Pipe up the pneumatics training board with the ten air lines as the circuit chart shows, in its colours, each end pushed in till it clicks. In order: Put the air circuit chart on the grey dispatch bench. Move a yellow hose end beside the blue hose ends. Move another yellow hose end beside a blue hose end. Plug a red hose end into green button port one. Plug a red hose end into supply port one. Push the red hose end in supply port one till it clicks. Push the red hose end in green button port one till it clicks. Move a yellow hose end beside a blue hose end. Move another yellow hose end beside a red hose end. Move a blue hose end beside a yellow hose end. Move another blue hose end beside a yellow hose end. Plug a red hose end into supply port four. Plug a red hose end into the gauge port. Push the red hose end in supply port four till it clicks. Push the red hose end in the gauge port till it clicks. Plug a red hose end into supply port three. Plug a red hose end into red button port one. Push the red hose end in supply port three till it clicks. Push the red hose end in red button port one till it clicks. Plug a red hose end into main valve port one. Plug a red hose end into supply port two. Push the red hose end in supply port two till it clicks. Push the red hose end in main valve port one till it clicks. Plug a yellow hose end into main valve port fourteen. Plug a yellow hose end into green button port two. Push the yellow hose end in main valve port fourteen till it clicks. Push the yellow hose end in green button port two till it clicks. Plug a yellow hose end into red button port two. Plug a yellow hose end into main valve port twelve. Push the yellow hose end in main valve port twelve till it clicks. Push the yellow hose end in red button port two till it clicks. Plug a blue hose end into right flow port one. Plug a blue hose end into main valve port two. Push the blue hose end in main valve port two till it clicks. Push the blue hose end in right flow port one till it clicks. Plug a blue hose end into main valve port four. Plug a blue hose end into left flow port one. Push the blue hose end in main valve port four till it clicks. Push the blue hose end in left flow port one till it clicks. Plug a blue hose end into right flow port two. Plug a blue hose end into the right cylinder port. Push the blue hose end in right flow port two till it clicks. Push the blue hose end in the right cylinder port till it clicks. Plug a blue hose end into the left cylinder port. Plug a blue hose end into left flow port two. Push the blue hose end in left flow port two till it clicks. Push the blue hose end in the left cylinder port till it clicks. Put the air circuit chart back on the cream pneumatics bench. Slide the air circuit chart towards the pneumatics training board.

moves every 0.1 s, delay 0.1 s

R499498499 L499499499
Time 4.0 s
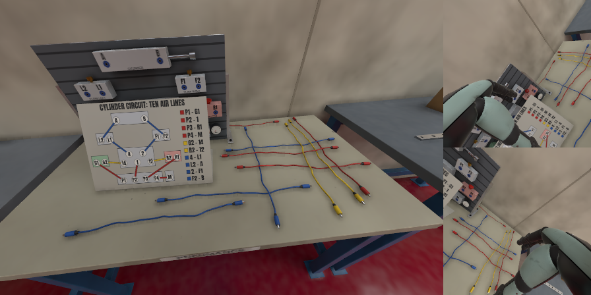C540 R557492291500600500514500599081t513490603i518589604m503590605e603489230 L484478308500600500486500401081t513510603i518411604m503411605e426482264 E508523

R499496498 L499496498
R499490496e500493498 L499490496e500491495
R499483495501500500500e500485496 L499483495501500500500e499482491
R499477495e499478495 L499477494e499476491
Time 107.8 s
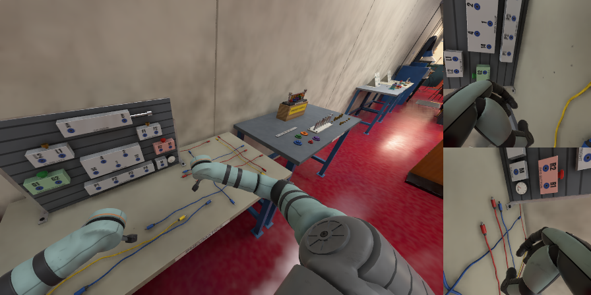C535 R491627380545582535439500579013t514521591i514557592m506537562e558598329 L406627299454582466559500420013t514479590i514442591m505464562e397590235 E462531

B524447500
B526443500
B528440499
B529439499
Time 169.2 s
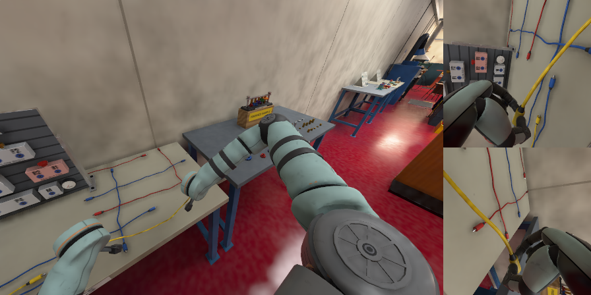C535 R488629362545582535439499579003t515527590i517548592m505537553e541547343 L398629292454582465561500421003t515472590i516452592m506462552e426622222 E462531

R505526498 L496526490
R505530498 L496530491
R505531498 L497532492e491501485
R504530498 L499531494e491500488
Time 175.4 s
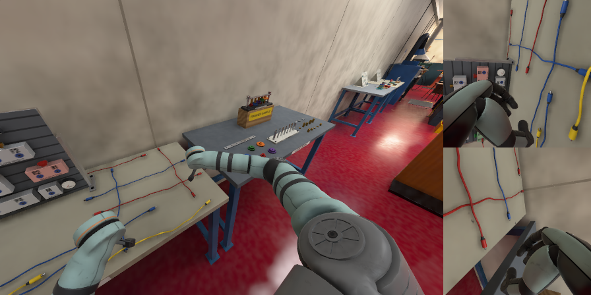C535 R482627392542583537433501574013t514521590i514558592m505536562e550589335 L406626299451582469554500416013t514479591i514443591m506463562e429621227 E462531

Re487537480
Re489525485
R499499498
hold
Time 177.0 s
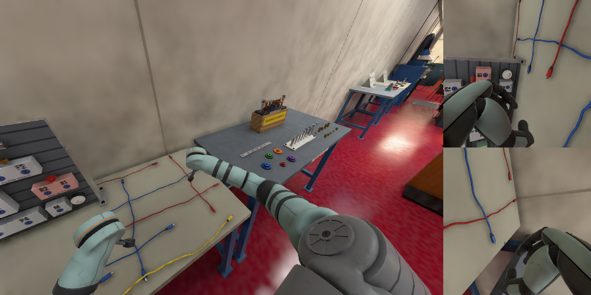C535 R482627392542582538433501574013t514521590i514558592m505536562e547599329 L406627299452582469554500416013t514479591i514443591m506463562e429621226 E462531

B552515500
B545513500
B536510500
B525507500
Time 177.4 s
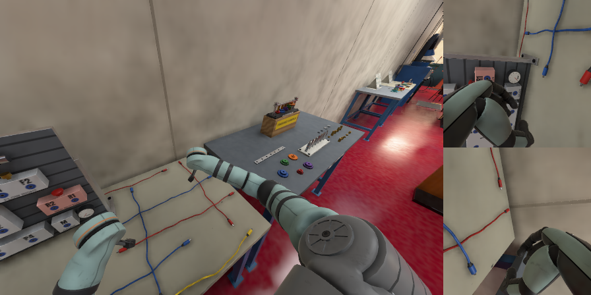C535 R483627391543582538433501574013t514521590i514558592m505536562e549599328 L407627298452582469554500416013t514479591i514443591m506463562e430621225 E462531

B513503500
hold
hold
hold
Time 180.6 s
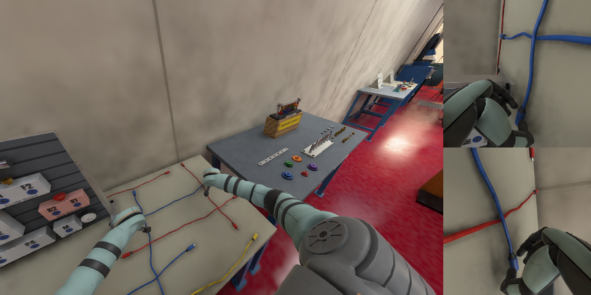C535 R497659399543582539433500574013t514521590i514558592m505536562e553605324 L400659322452582469555500416014t514479591i514443591m506463562e426608243 E462531

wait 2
Lt501500500
Li500500501
R500499499t500503500i500497500 Lt501497500i500502500
R500498499t501505500i501495500 L500499499t501495500i501504500
L500498499i501505500
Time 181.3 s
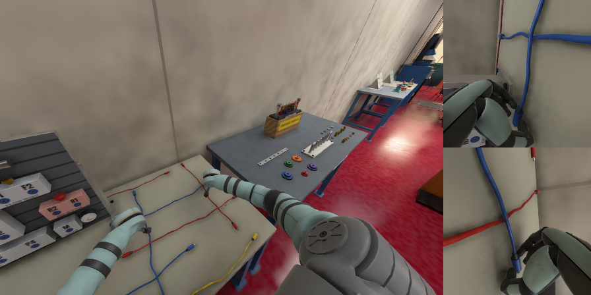C535 R496660399543582539433500574012t514522590i514557592m505536562e553605324 L400660323452582469555500416013t514478590i514443591m506463562e426608244 E462531

R500497499t500503500i500495500 L500498498
Ri500495500 Li500504500
Rt500501500i501495500 Lt500499500i500504500
Rt500502500i501495500 Lt500498500i500504500
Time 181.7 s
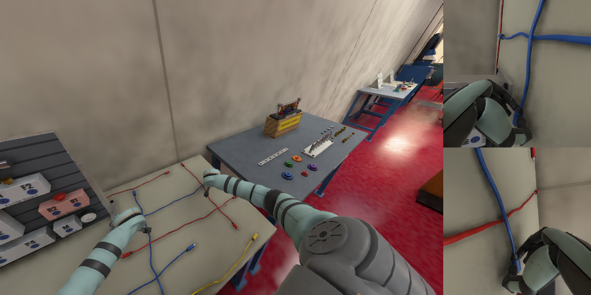C535 R497659399543582539433500574005t515526591i515551592m505536562e553605324 L401659322452582469555500416006t515474590i515448591m506463562e426608243 E462531

R500498499t500498500i500499500 Lt500498500i500504500
Rt500502498i500497498 Lt500500499i500501500
Rt501505497i501495496m500500498 Lt501498498i501503498m500500498
R500497499t501507497i501494496m500500497 L500498499t501494497i501506497m500500497
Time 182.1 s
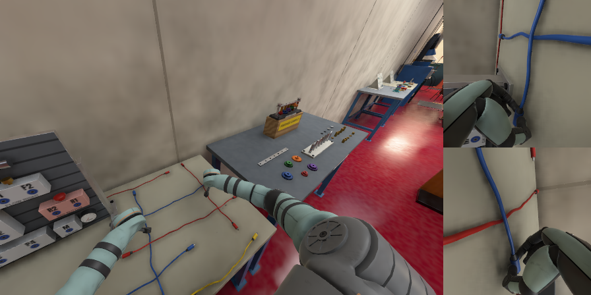C535 R497659399543582539433500574004t515526590i515548592m505536562e553605324 L401659323452582469555500416004t515473590i515451592m506463562e426608243 E462531

R500493498 L500494498
R499489497i501494498m500500497 L499489497t500495499m500500497
R498482493t500504499i501496499m500500497 L498483494t500497499i501503499m500500497
R495475488t500503499i501497499e505496502 L497477490
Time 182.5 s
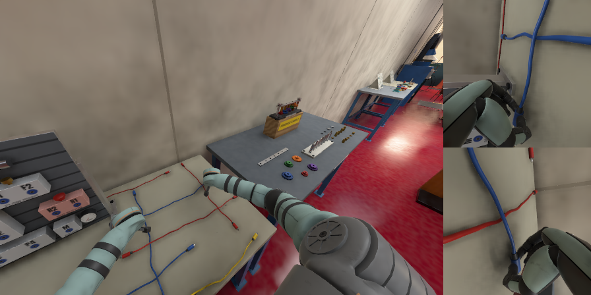C535 R496656398543582539433500574003t515527590i515548591m505536558e554605324 L400656322452582469555500416003t515473590i515451591m506463559e424609242 E462531

R492471482m500500497 L494473484m500500497
R490469476t500504499i500496498 L491471480t500496499i500504498
R488471472t500505498i500495497m500500498 L490472477500499500500t500495498i500505497m500500498
R485475469500501499500t501506498i501494497m500501498 L490475474m500500498
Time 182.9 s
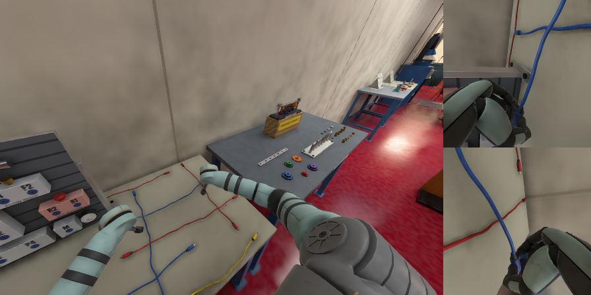C535 R493644390542582539433500574003t515527590i515548592m505536555e556605323 L397645315453583469554500416003t515473590i515451591m506463555e420613234 E462531

R484480465500502499500t501506497 L488480470t501494498i501506497
R483484463500502500500t501507497i501493496 L487485467499498501500t501493497i501507496m500499498e491509477
R482487461500502500500m500501499 L486488466499497501500e491508476
R482489460500503499500t501508497i502492496 L486489465500497500500t501492497
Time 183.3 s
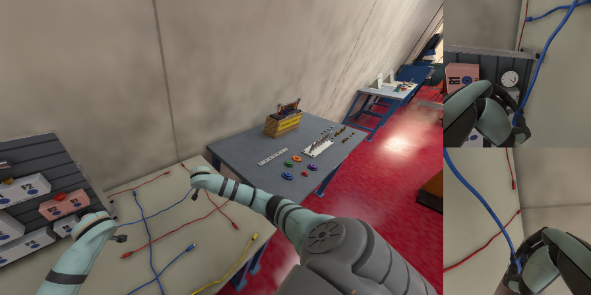C535 R486637375543582538434499575003t515527590i515548591m505537553e551611318 L392637302453582469556501417003t515472590i515451591m506463553e417617223 E462531

R482490461500503499500e477515484 L486489464
R481489461500502500500e475514483 L485489465499498500500
R481489460500502500500e473514480 L486489465499497500500
R482490461500502499500 L486490465
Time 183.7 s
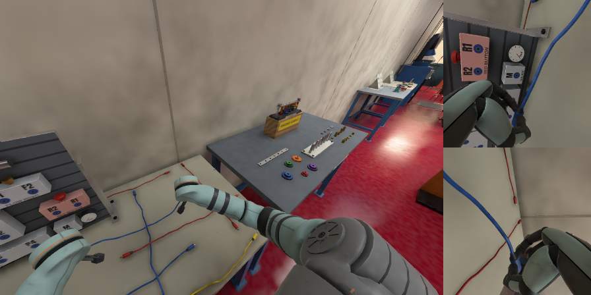C535 R479633360544582537436500577003t515528590i517547592m505538553e544616313 L387633289454583468558501418003t515472590i515451591m506462553e415620214 E462531

R484490464500502499500 L487491468499498500500
R486491468500502500500 L489491472499498500500
R490493477 L492493479
R494495485500501500500 L495495486
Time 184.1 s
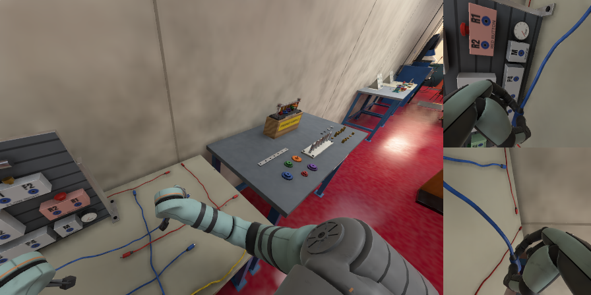C535 R471629344545582536438500579003t515528590i518547592m505538553e532622301 L381629275455583466560500420003t515472590i515451591m506462553e414622203 E462531

R498497493 L498497494500499501500t500494498i501507497
L501498499t500496499i501504498
R501499500 Lt500497499e498498501
Li501504498m500500501
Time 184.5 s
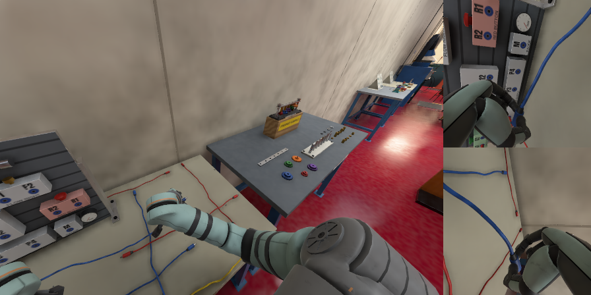C535 R470628341546582535439500579003t515528590i518547592m505538553e530623299 L379628272455582466561501421003t515472590i515451592m506462553e414622201 E462531

L501499499
hold
Rt502507497i499493496
Rt502504499i499495498
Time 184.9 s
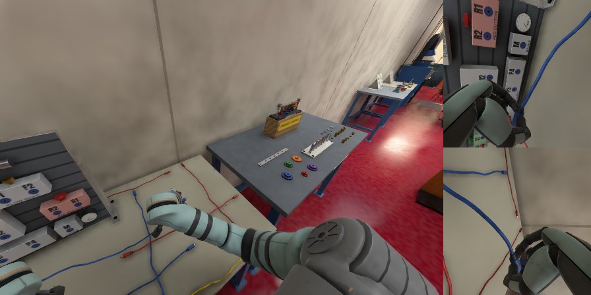C535 R470628341546582535439500579003t515528590i518547592m505538553e530623300 L380629272455582466561501421003t515472590i516451592m506462554e413622201 E462531

R501500500t502503499i499496498m500500501
hold
Rm500499502
Ri501497498
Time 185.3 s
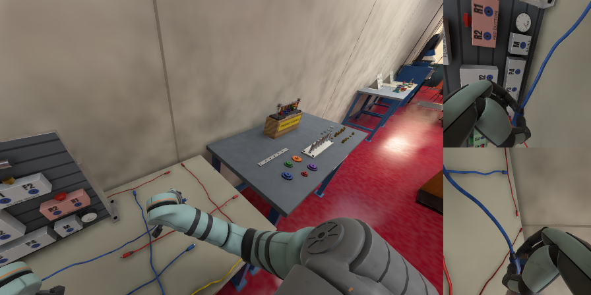C535 R470629341546582535439500579004t516527591i515548592m505538553e530623300 L379629272455582466561501421003t515472590i516451592m506462554e413622201 E462531

hold
hold
hold
B499502500
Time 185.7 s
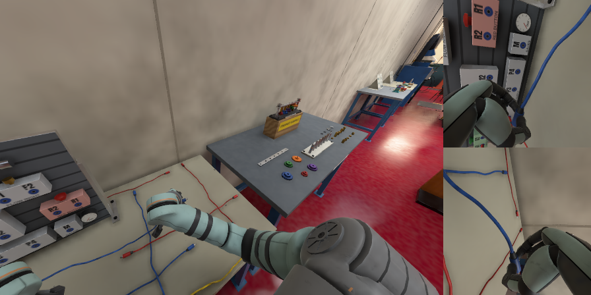C535 R470629341546582535439500579003t516527590i516548592m505537555e530623300 L379629272455582466561501421003t515472590i516451592m506462554e413622201 E462531

B496507500
B491515500
B487522500
L499499495 B483529499
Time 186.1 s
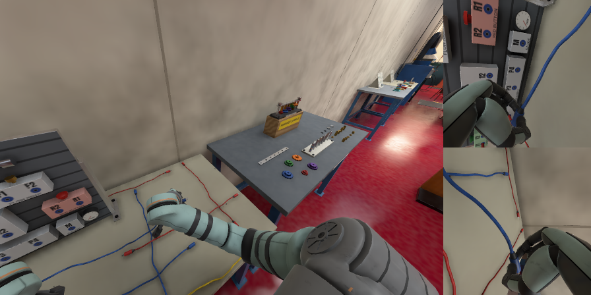C535 R469629340546582535439500579003t516527590i516548592m505537555e530623297 L379628271454582465561500421003t514472590i516451592m506462554e413622199 E462531

B479535499
B475541500
B472546500
B470550499
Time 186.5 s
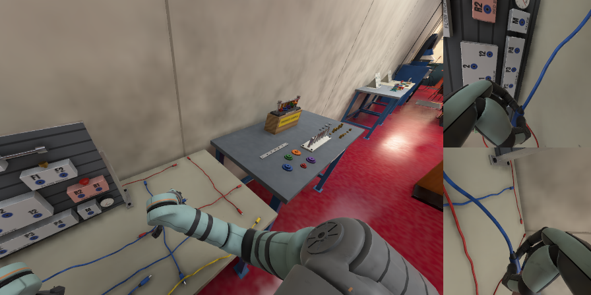C535 R470629341546582535439500579003t516527590i516548592m505537555e530623299 L380629272454582466561501421003t514472590i516451592m506462554e413622200 E462531

B468554499
B466557499
B465558499
B464559499
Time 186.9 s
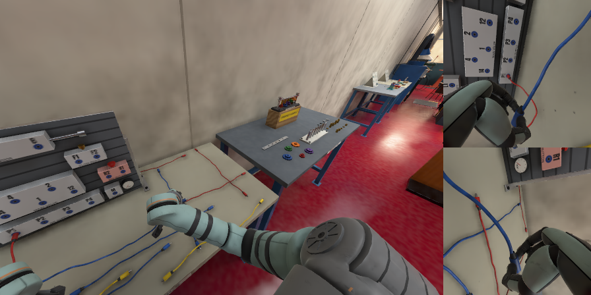C535 R470629341546582535439500579003t516527590i516548592m505537555e529623296 L380629272455582466561501421003t514472590i516451592m506462554e412622198 E462531

B464559500
Rt499504498i500496498 B465558500
B466556499
B468554499
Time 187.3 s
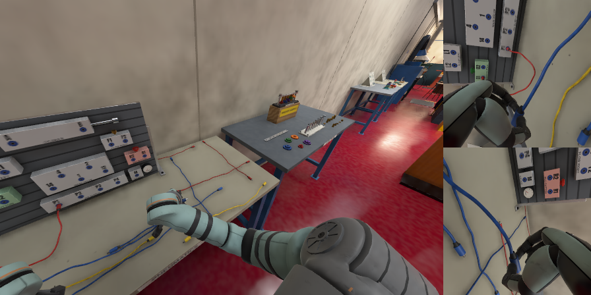C535 R470629341546582536439500579003t516527590i515548592m505537555e529623297 L380629272455582466561501421003t514472590i516451592m506462554e412622199 E462531

B471549499
B473545499
B476540500
B480534500
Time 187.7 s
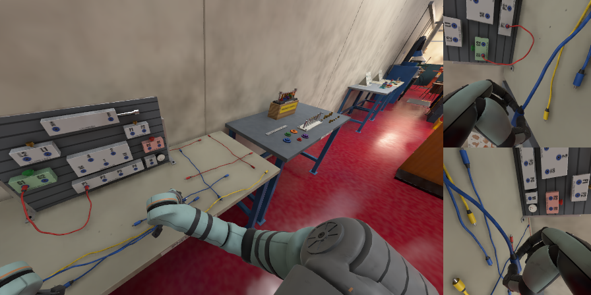C535 R470629342546581536439500579003t515527590i515548592m505537555e531623301 L380629273455582466561501421003t514472590i516451592m506462554e414622202 E462531

B483527500
Lt501497499m500501501 B487520500
B492513500
B497506499
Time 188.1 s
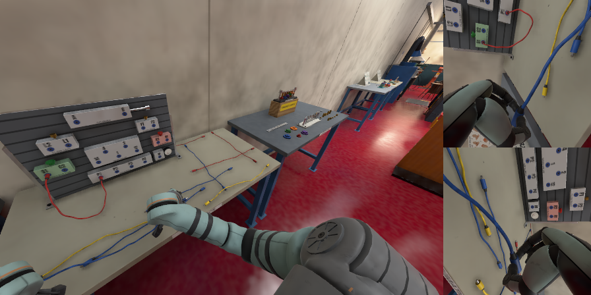C534 R470629342546581536439500579003t515527590i515548592m505537555e531623301 L380629273455582466561501421003t515473590i516451592m506463554e414622203 E462531

hold
hold
hold
R501497497
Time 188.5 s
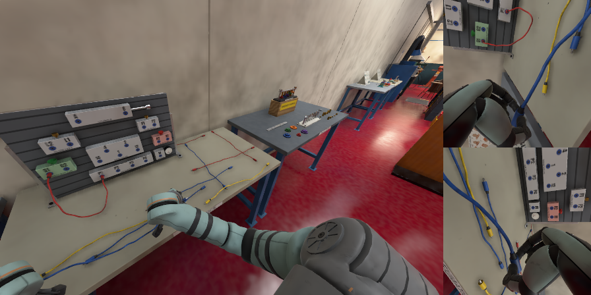C535 R470629341546582535439500579003t515527590i515548592m505537555e530623299 L380629272455582466561500421003t515473590i516451591m506463555e413622201 E462531

hold
hold
hold
hold
